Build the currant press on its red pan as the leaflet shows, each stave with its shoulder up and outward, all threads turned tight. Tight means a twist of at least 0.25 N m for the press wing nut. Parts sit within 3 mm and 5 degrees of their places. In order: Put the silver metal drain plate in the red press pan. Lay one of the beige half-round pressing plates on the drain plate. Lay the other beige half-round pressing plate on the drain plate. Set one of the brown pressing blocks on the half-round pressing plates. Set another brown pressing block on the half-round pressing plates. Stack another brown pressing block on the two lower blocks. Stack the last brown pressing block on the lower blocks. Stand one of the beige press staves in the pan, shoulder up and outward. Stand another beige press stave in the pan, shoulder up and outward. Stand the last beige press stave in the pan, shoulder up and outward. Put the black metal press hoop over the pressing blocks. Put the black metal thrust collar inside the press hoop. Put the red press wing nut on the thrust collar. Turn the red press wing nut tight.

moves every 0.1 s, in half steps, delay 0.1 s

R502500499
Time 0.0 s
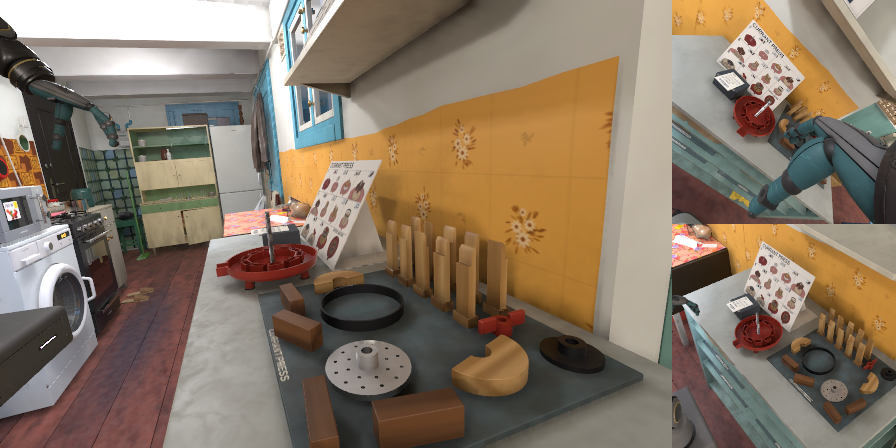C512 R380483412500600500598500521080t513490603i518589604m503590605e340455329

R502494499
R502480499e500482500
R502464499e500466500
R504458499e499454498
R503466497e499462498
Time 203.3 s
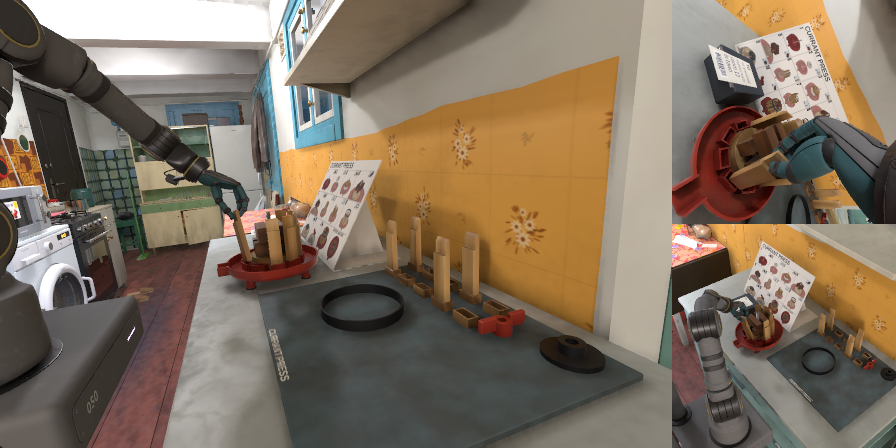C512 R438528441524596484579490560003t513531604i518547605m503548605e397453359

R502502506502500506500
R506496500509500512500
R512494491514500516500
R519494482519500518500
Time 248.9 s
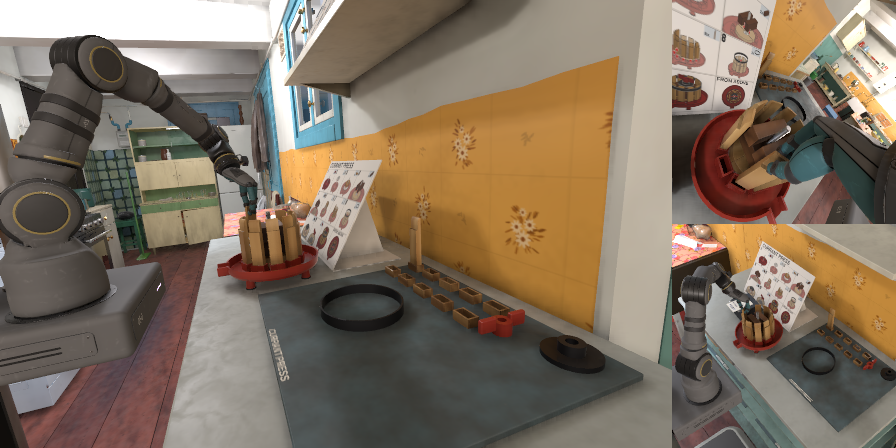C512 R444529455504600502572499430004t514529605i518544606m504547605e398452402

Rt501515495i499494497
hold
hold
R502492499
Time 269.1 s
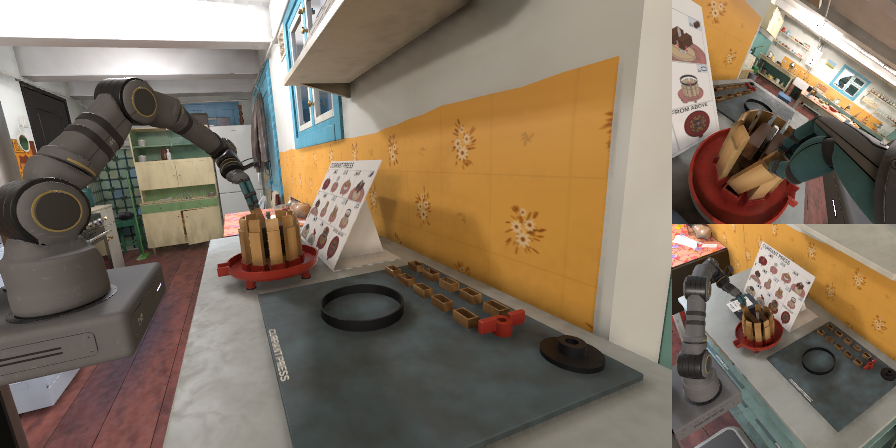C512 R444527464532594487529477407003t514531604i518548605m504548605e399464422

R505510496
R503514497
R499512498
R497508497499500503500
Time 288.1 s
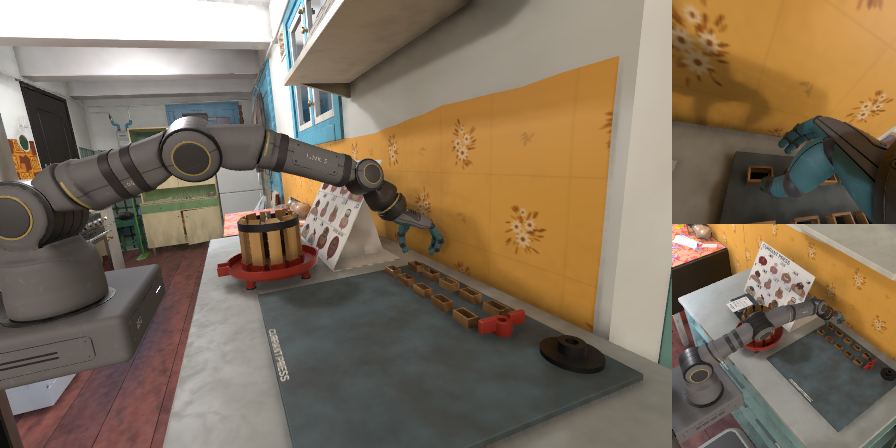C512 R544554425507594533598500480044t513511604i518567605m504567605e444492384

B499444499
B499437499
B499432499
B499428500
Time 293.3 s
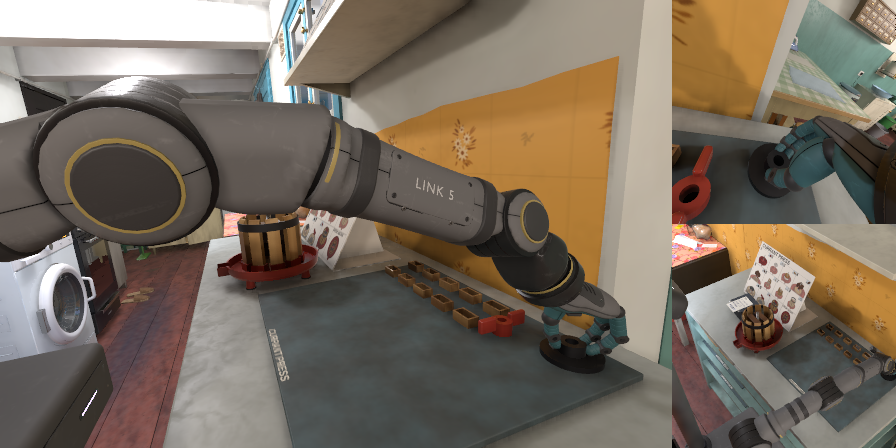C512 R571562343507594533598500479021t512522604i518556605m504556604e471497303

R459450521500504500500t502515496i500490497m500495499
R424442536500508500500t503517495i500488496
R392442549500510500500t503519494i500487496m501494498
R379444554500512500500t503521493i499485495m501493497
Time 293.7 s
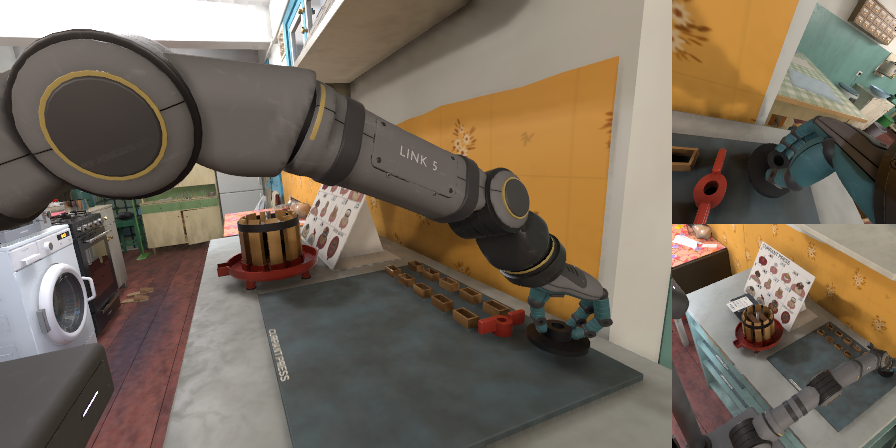C512 R565556346508594533598500478021t512522605i518556605m503556605e467487304

R375446556500512500500
R374448558500514500500
R374448558501514502500
R372448559501512502500
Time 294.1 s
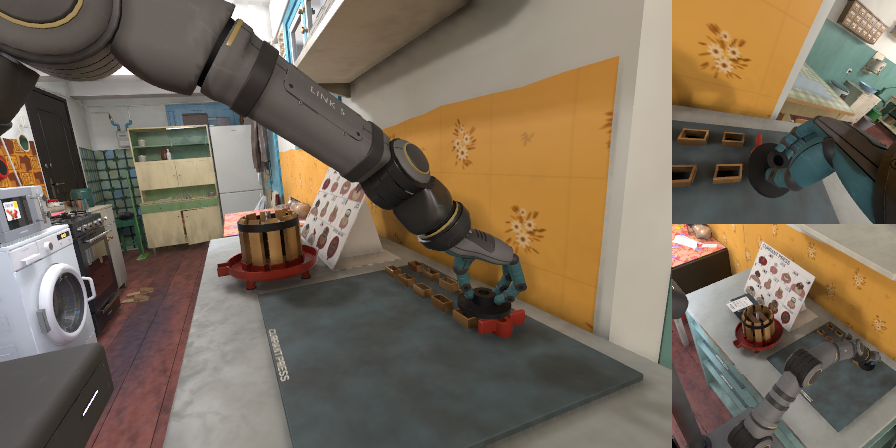C512 R545547355510594533596499471021t512522604i518556605m504556605e452468313

R372448559501512502500e414444514
R373448561498512501500e418452504
R375448560498514501500
R375448560498512501500
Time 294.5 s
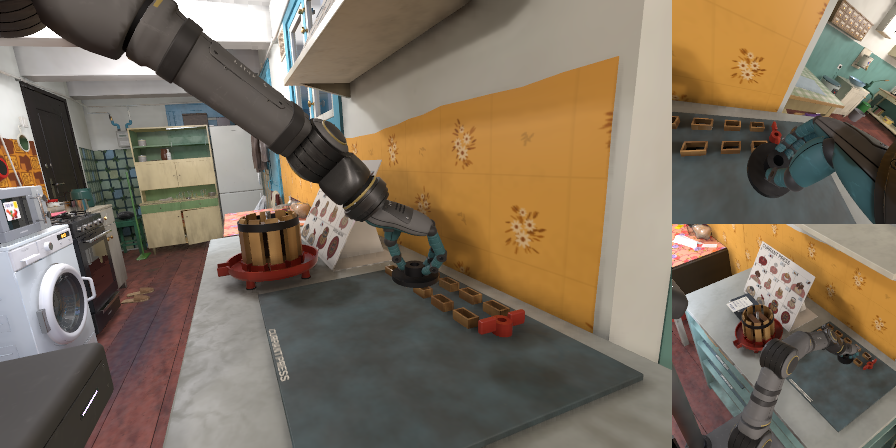C512 R524539365513594533593500464021t512522604i518556605m504556605e437458316

R375448560500512500500
R373448561501512502500
R373448561501512502500
R375448560499512503500
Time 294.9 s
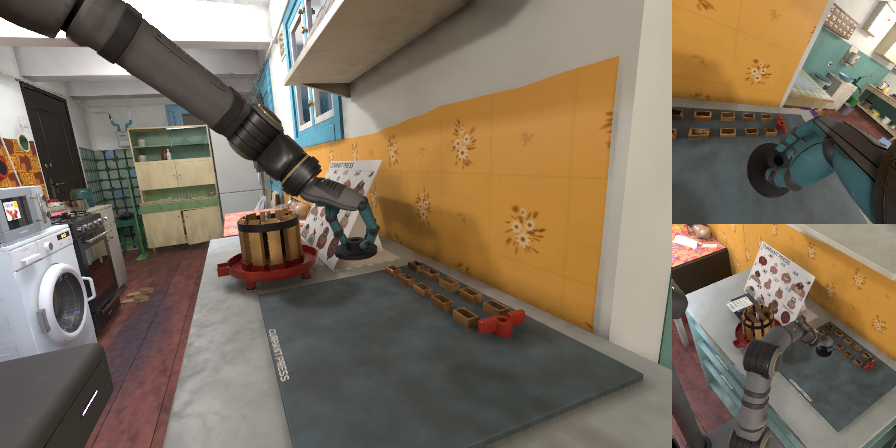C512 R503531375515594532590500457021t512522604i518556605m504556605e426453315

R379450559498512501500
R388454555498512501500
R408462546
R433472533500506500500
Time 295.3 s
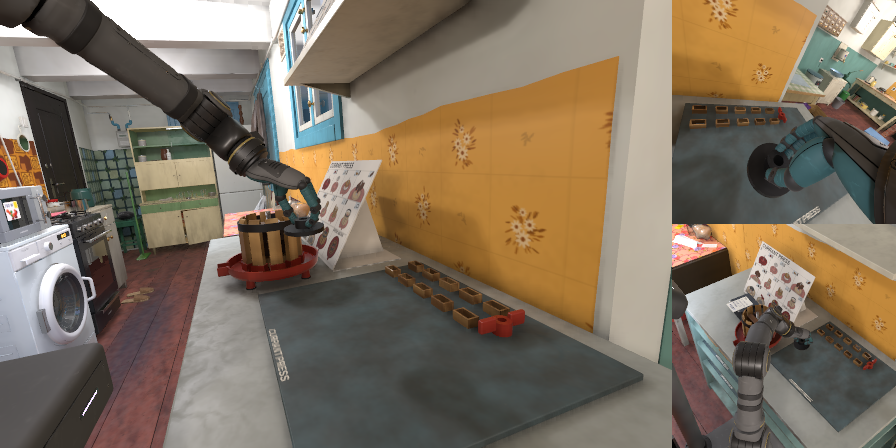C512 R483523385517594530587500451021t512522604i518556605m504556605e419451315

R462482518
hold
hold
hold
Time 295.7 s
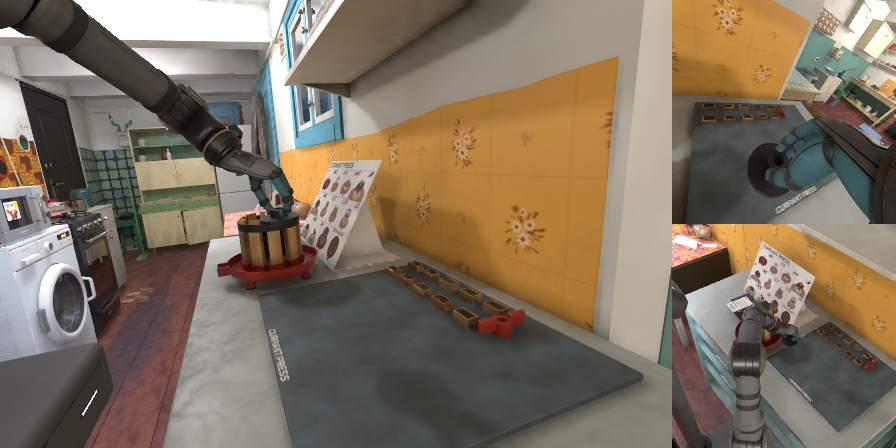C512 R474519389518594530586500448021t512522604i518556605m504556605e417451316

hold
B500503500
B500512500
B501526501
B501540501
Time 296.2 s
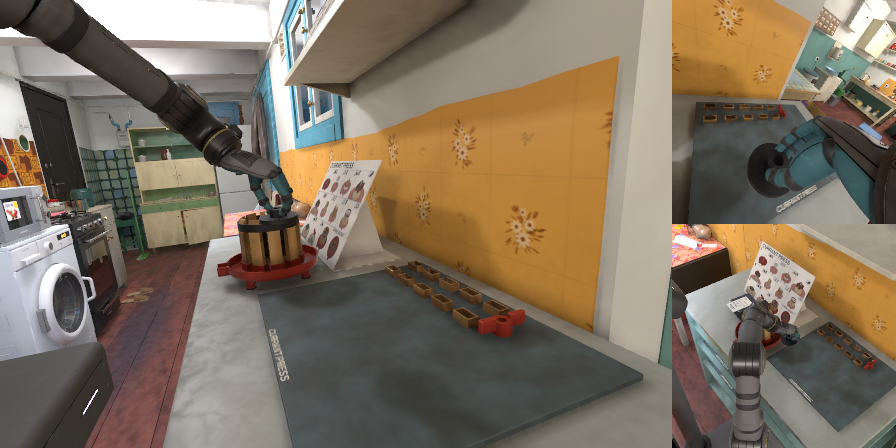C512 R473519390518594530586500448021t512522604i518556605m504556605e417451318

B501552501
B501560501
B501566502
B502568502
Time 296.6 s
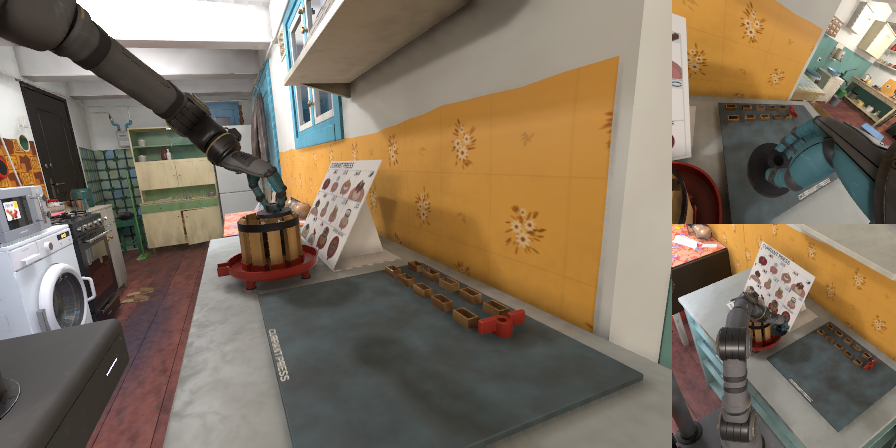C512 R467519409518594530586500449021t512522604i518556605m504556605e411451336

B502567501
B502562501
B501554501
B500543501
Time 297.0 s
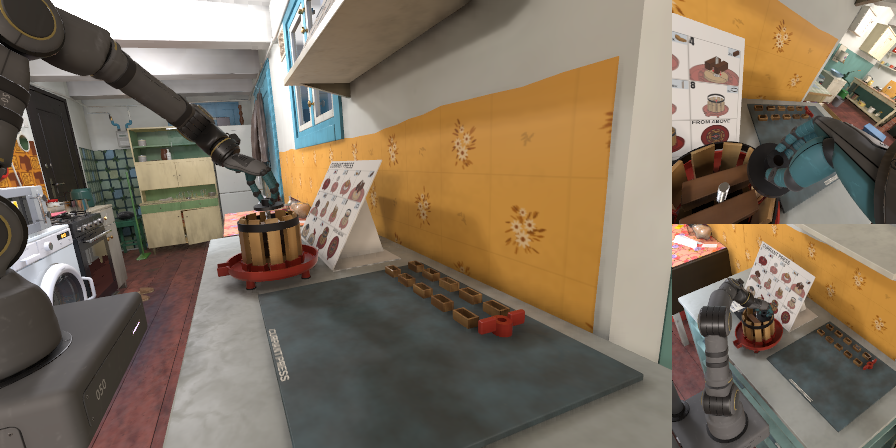C512 R460519435518594530586500449021t512522604i518556605m504556605e404451361

B500530501
B500516501
hold
hold
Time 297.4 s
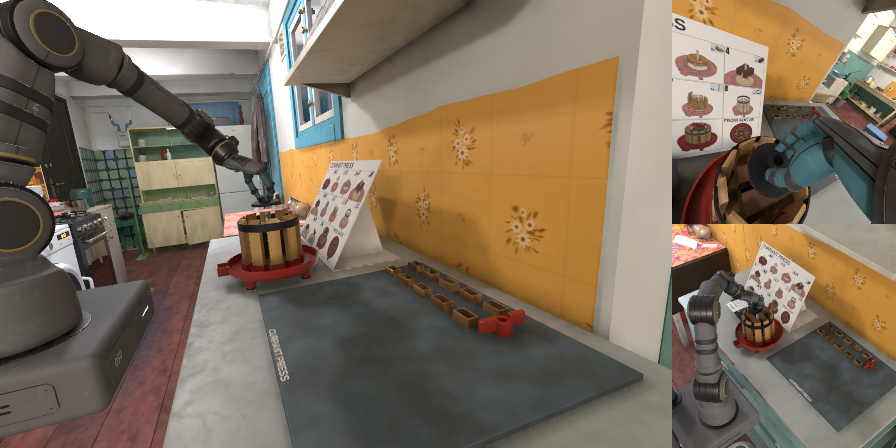C512 R455519448518594530586500449021t512522604i518556605m504556605e400451374

R501498497
hold
hold
hold
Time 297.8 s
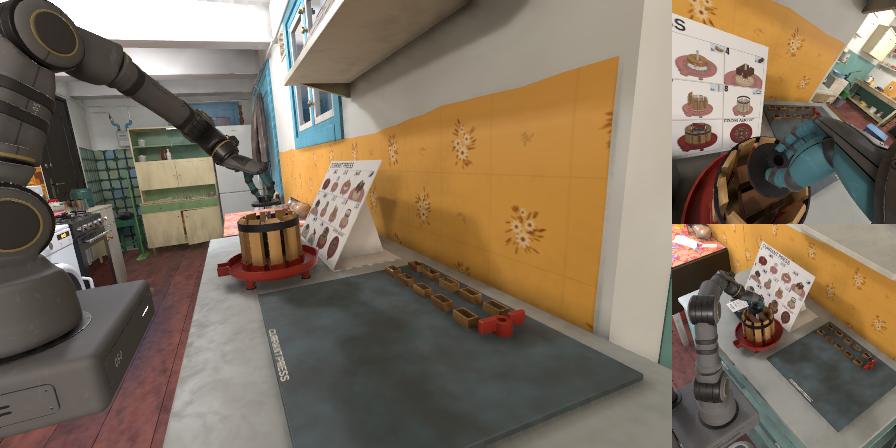C512 R455519448518594530586500449021t512522604i518556605m504556605e400451374

hold
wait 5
R504506494496500501500
R507514491492500503500t504521493
R509522490491500503500
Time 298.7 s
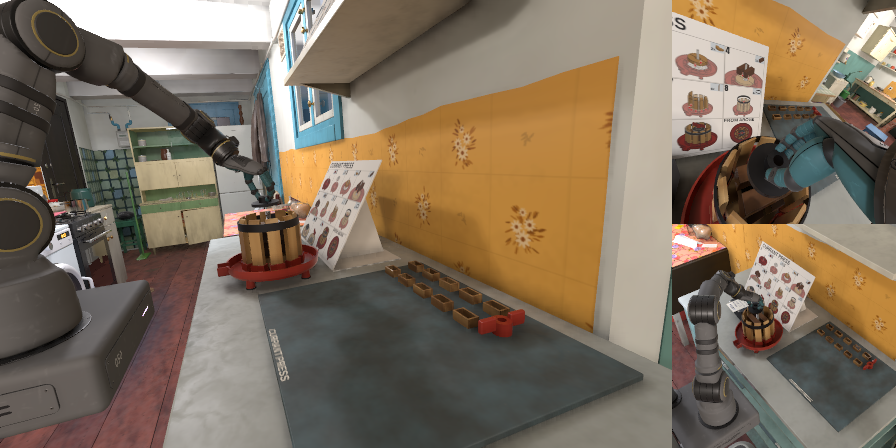C512 R455520447517594529586500449021t512522604i518556605m504556605e400451374

R507522491
R506520494496500501500
R502518495
hold
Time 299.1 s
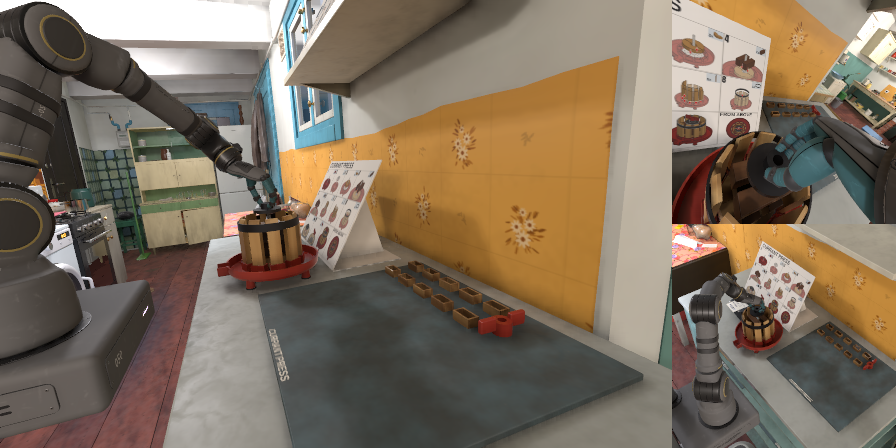C512 R456524446516595525586499449021t514522605i518556605m504556604e401452376

R501504497
hold
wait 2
R501512497
R501524497
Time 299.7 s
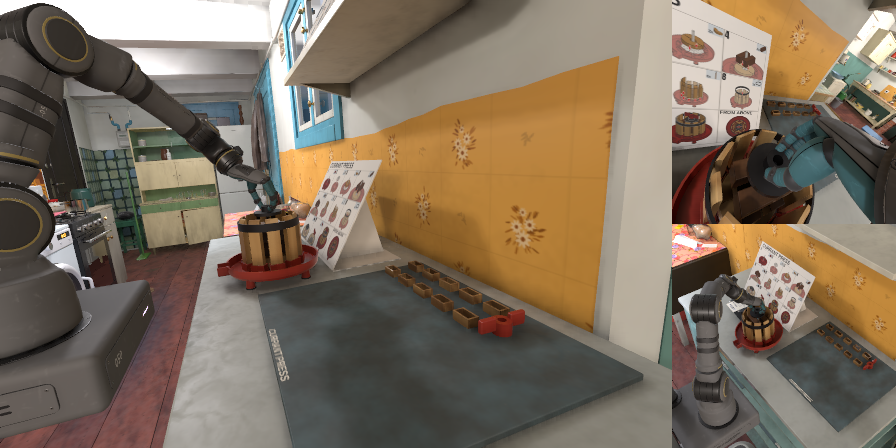C512 R456525446516596525586499449021t514522605i518556605m504556604e401452376

R501534497t501521493
R501530497
R501520497
hold
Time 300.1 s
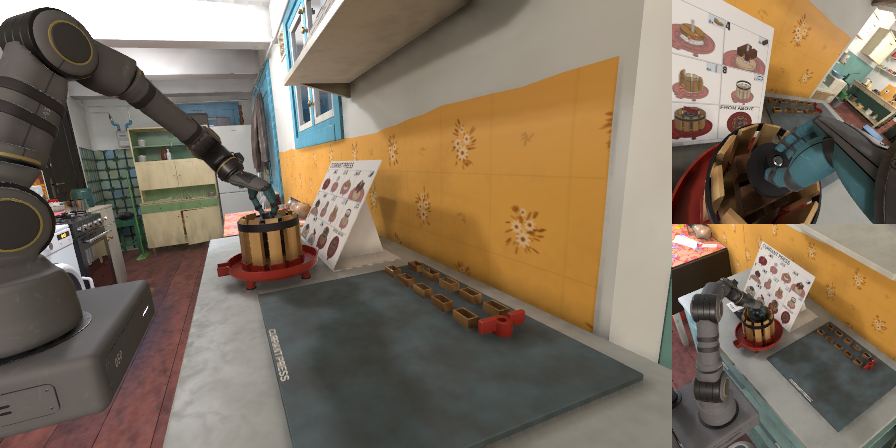C512 R456530446516596525586499449021t513522605i518556605m504556605e402453378

hold
hold
Rt502516495i499489496m500495498
Rt501505499i500496499m500498499
Rt500499500i500501500m500501500
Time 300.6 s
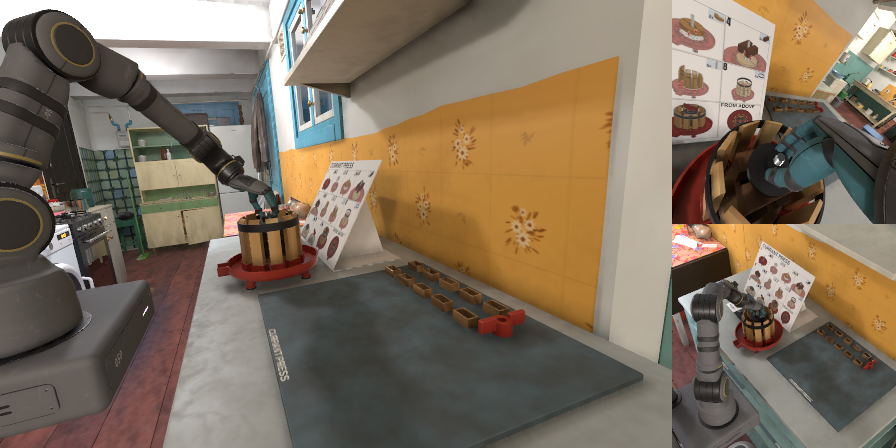C512 R456531446516596525586499449021t513522604i518556605m504556605e402453378

Rt500499500i500501500m500502500
Rt500499500i500502500m500502500
Rt500498500i500502500m500503500
Rt500494500i500506500m500506500
R502500499t500492500i500508500m500508501
Ri500506500
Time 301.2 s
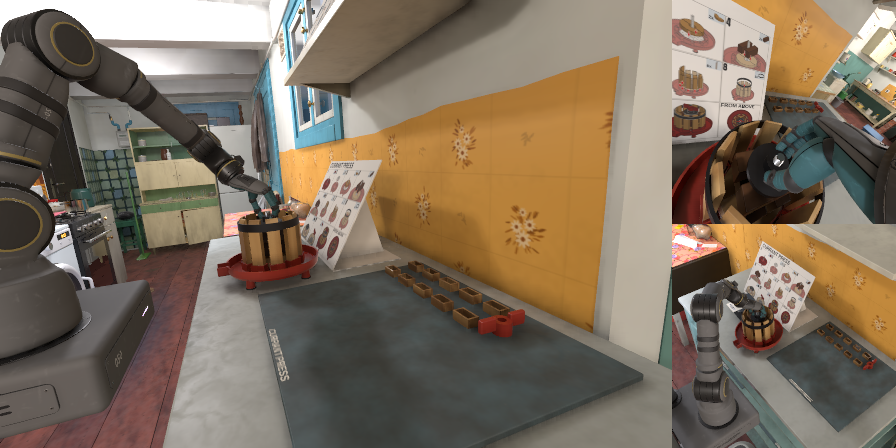C512 R456531446516595525586499449029t512518605i518560605m503560605e402453378

Rt500497500
hold
hold
R501496497
R501480497
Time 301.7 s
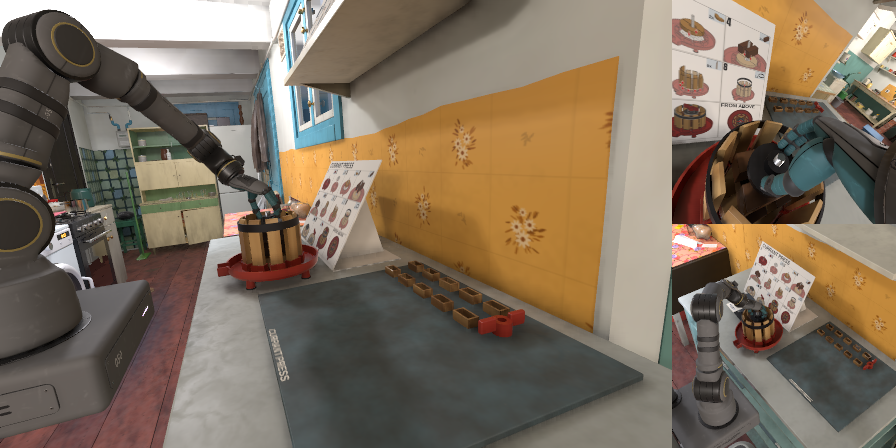C512 R456531446516595525586499449041t512512605i518566605m503566605e402453378

R502462495500502500500
R512446481502504499500
R528444460502508499500
R549462429504516499500
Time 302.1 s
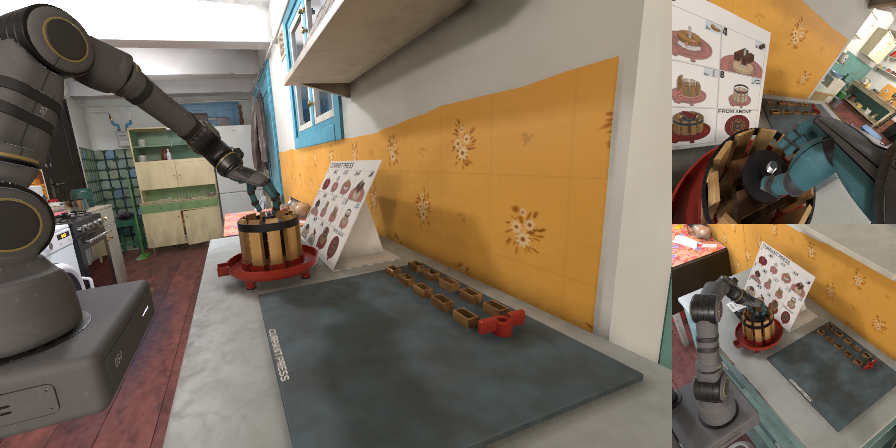C512 R458524444517595525585499448041t512512605i518566605m503566605e401451375

R565486402503522497500
R576508386505526496500
R581516382505526496500
R582520381505526496500
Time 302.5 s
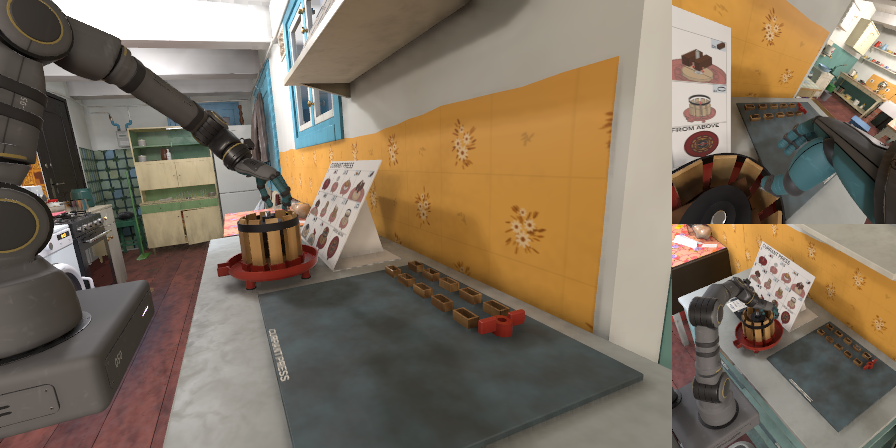C512 R468523429521594525579499438041t512512605i518566605m503566605e400449369

R586520384505526496500
R587524388505524496500
R592526395505524496500
R598530401503524497500
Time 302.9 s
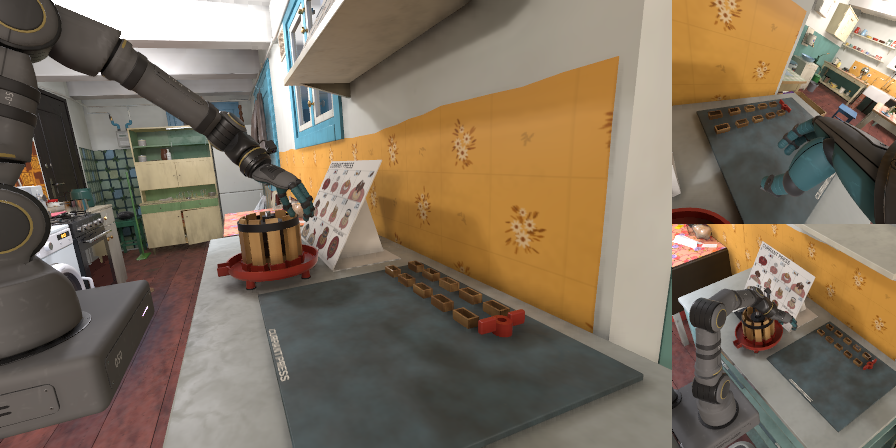C512 R482526410527593525569500428041t512512605i518566605m503566605e401448365

R605532407503522497500
R609538414503522497500
R611540419502520495500
R613542425502520495500
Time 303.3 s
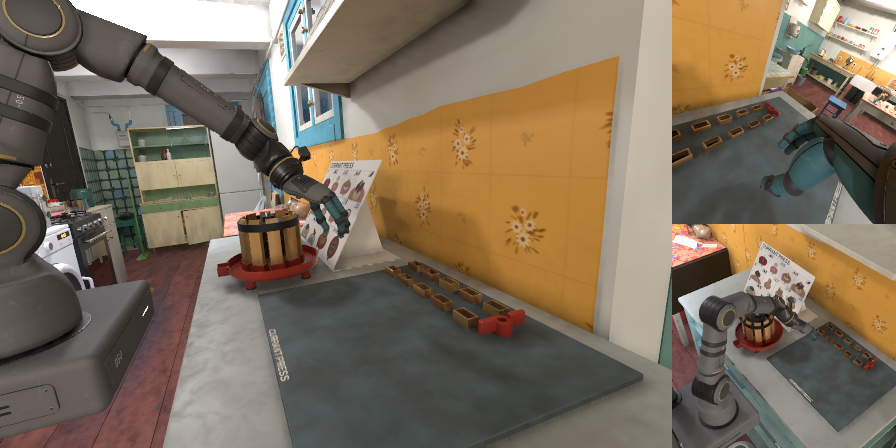C512 R500532394531592523559500419041t512512605i518566605m503566605e408451367

R616542426502520495500
R617542428504518494500
R617542428504518494500
R617544428504518494500
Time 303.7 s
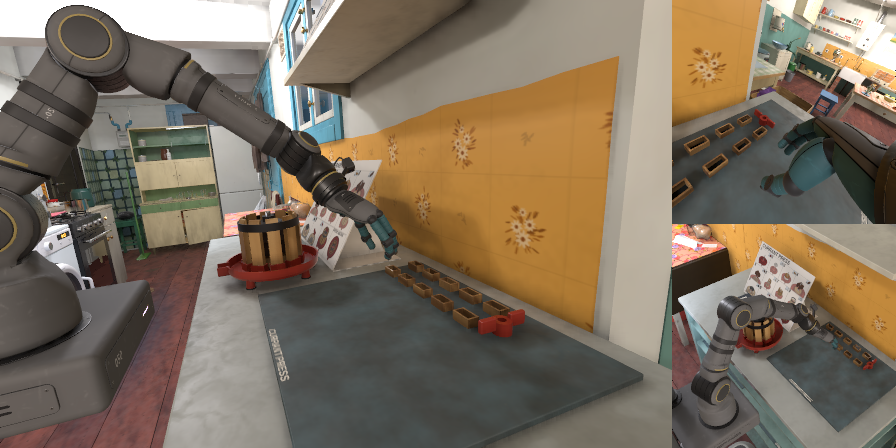C512 R519539382536591520549500413041t512512605i518566605m503566605e421458371

R617544430502520495500
R617544430502520495500
R615544431502518495500
R610542435502518493500
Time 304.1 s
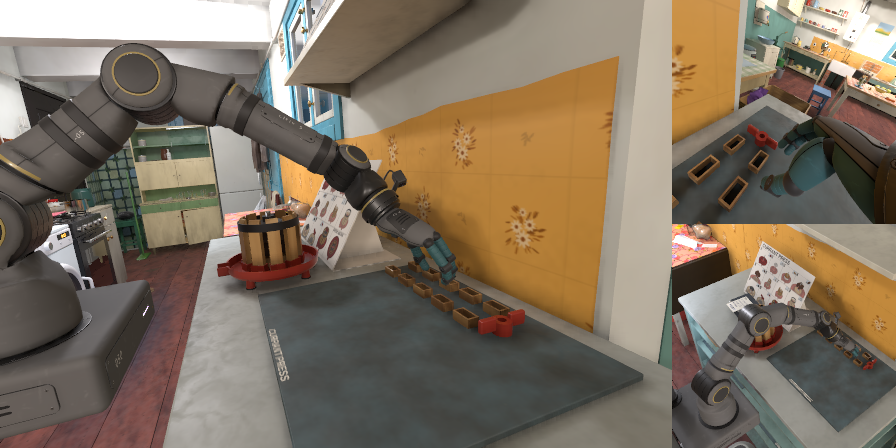C512 R541548368541590517537501407041t512512605i518566605m503566605e440474371

R603540437502516493500
R577538455502512495500
R551534471503508497500
R525524487501504497500
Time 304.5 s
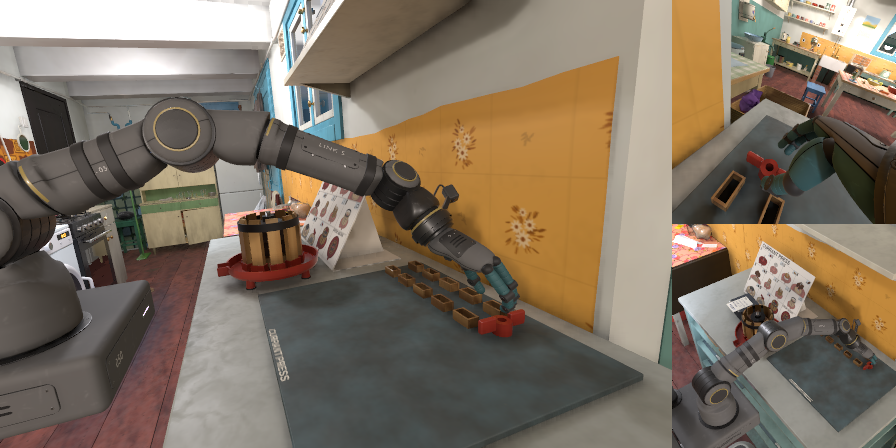C512 R555553360544589514530501405041t512512605i518566605m503566605e449489367

hold
hold
hold
hold
hold
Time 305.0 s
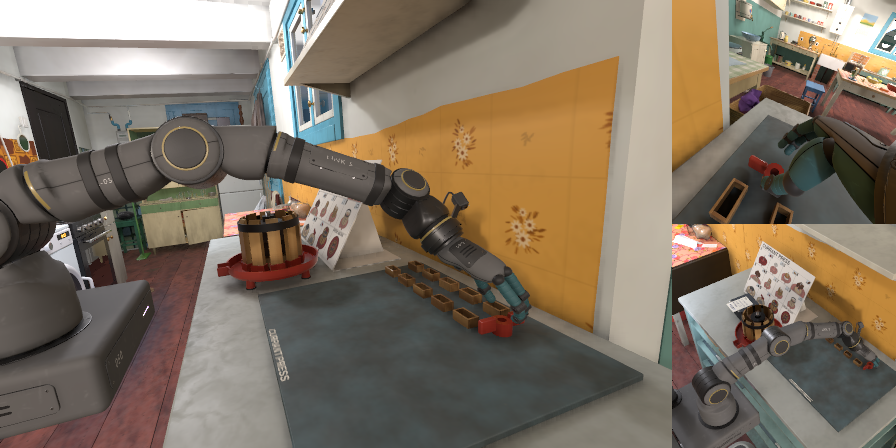C512 R557556359545588514529501404041t512512605i518566605m503566605e451495366

hold
R500498500
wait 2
R498514501
R499528503
R499540503
R500538500
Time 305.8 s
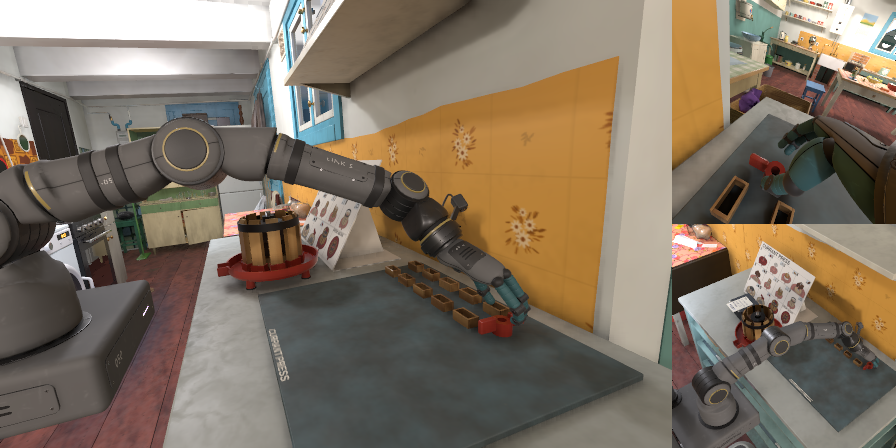C512 R557558359545588514529501404041t512512605i518566605m503566605e452496366

R499528498
hold
hold
hold
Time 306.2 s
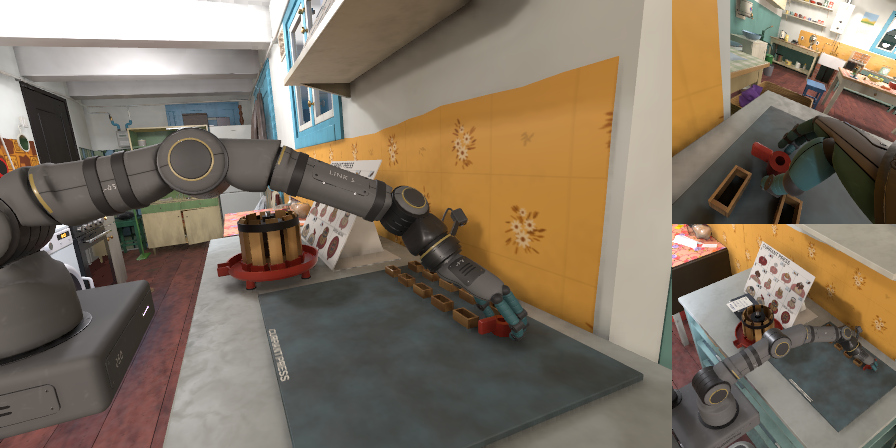C512 R557563359545588514529500404041t512512605i518566605m503566605e452499366

Rt500504500i500497500m500497500
Rt500506500i500495500m500495500
Rt500506500i500495500m500495500
Rt500506500i500495500m500495500
Rt500505500i500495500m500494500
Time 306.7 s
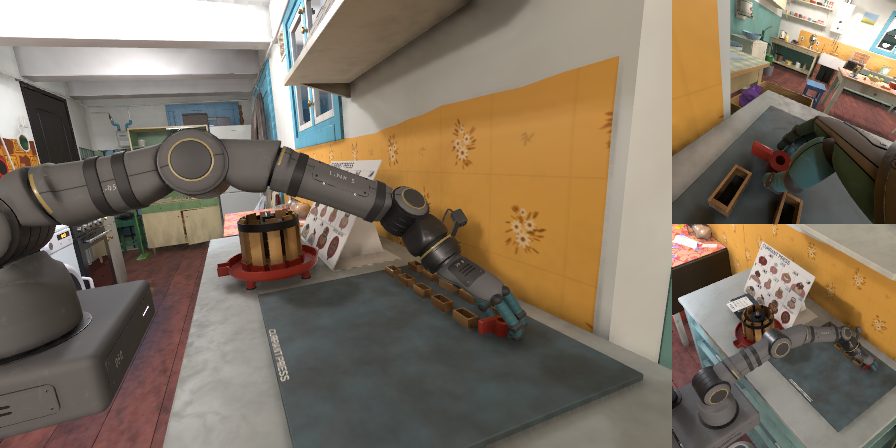C512 R557563359545588514529500404032t512517605i518562605m503562605e452499366

Rt500505500i500495500m500495500
Rt500505500i500495500m500494500
Rt500501500i500495500m500499500
Ri500495500
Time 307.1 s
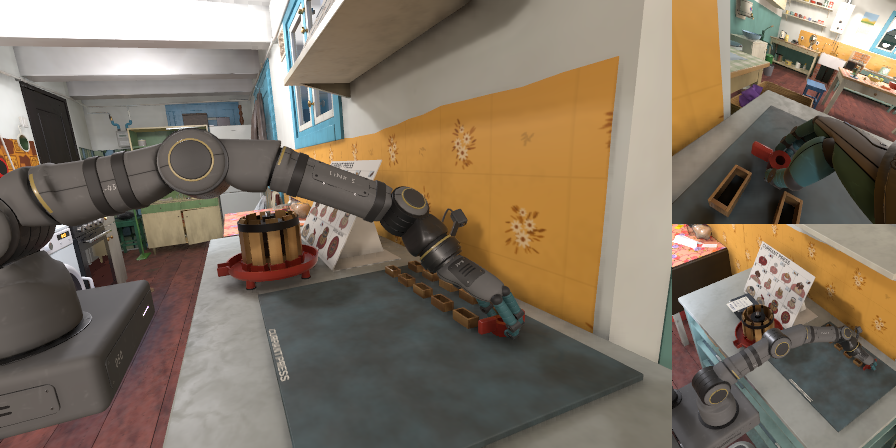C512 R557563359545588514529501404023t513521605i518556605m503557606e452499366

Rt500506498i500498499m500497498
Rt501514496i500494498m500494498
Rt502517495i499492497m500494498
R500496500
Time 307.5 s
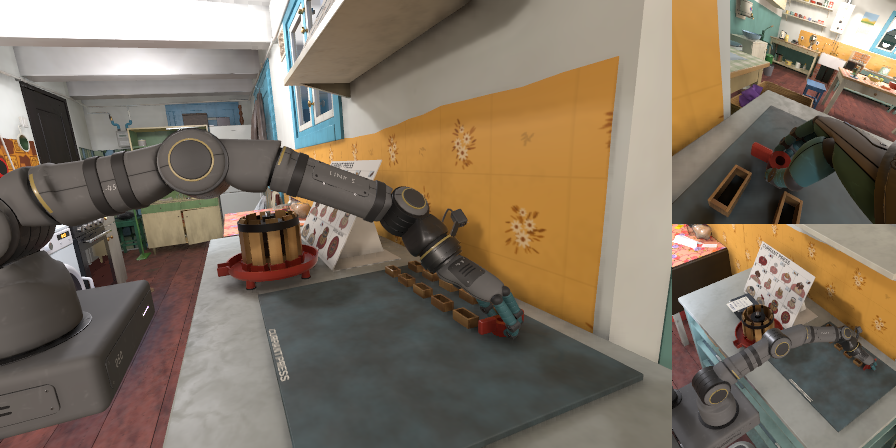C512 R557563359545588514529501404020t513522605i518554605m503556605e452499366

R500480500500498500500m501494498
R500460500500494500500t501514496
R499426498500478500500
R499400496499460498500
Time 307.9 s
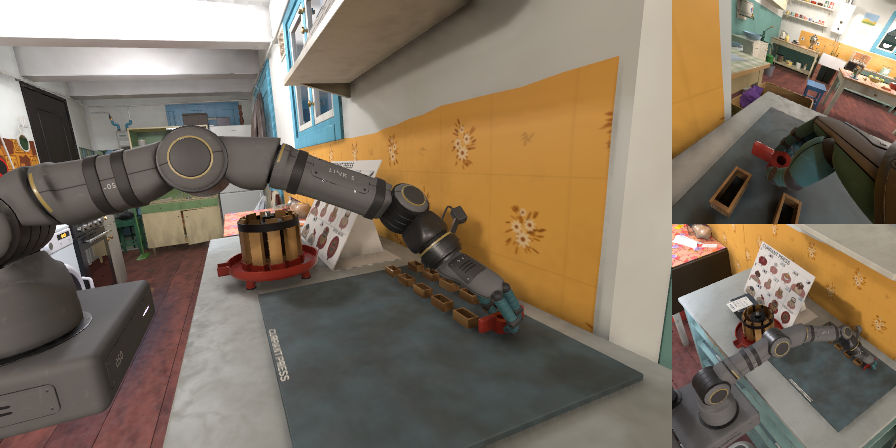C512 R557561359544588514530500405019t513523604i517554605m503556605e452497366

R498380494500444500500t501516495i500491497m500493498
R497374499500434500500t501518494i500489496m500492497
R494374500500430500500t502520494i500488496m500491497
R489380506502428499500e468438405
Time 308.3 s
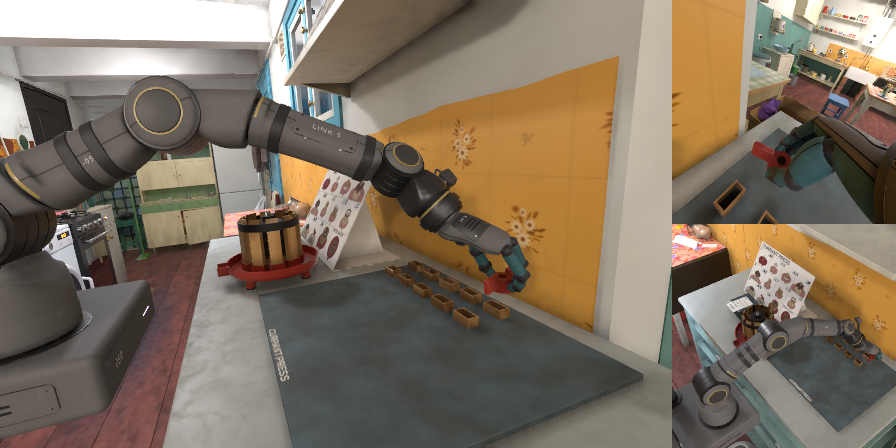C512 R557543359539588526555500416019t512523604i518554605m503556605e447481360

R475398520502428499500e466450406
R459420534502428499500
R439448554500428500500
R423470568500428500500
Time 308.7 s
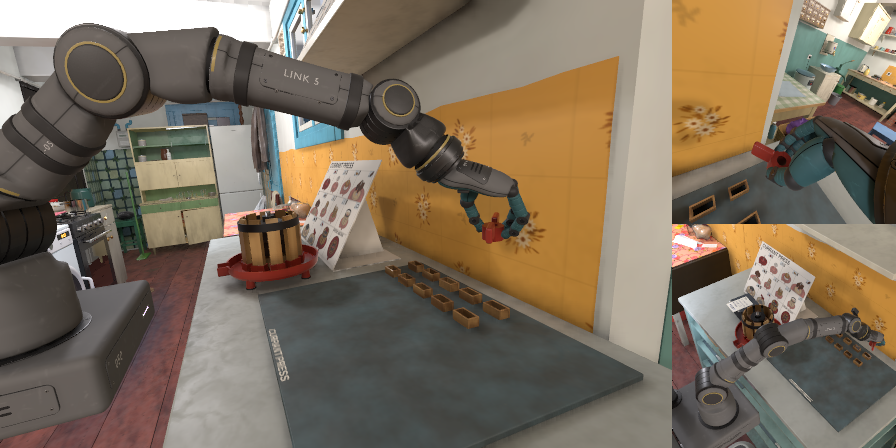C512 R553526362526588539584500445018t512524604i518554605m503556606e441471345

R411486579501428502500
R408492582503428501500
R407492583503426501500
R407492583503426501500
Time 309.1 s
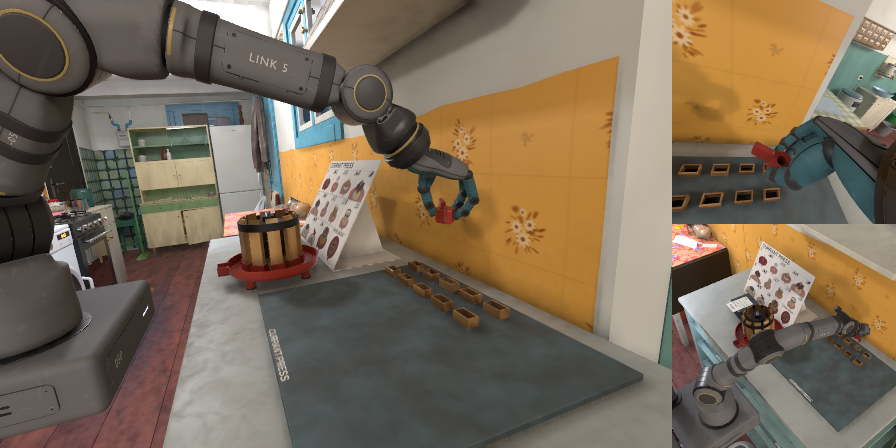C512 R539522375508589546599500483018t512524604i518554605m503556606e435466335

R407492583503426501500
R407492585503428501500
R407494585501428502500e511530466
R406494587501428502500
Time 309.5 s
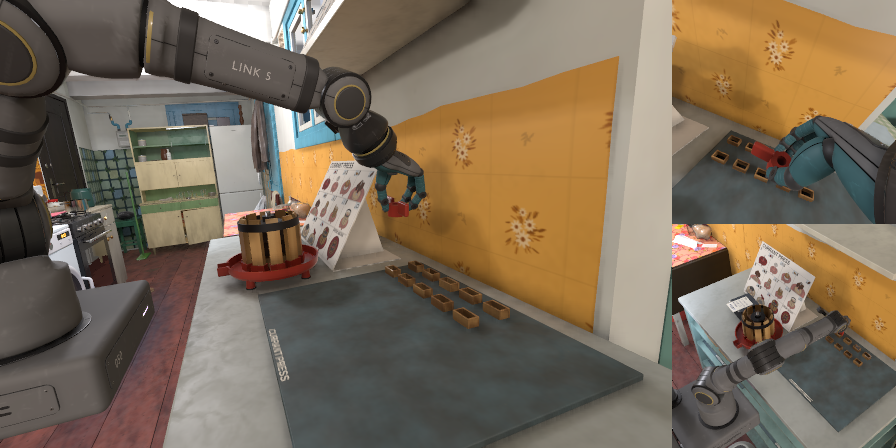C512 R522521389489589545597499525018t512524604i518554605m503556606e432467327

R405494585501428502500
R406492587503428503500
R406492587501426504500
R406492587501426502500
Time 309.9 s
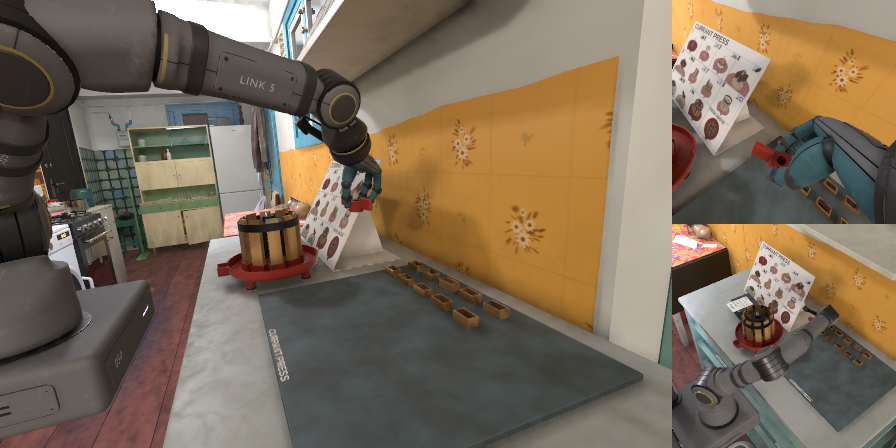C512 R506520403472589536578500562018t512524604i518554605m503556606e435472325

R406494587501428502500
R404494588501428502500
R404494588501428502500
R404492588501428502500
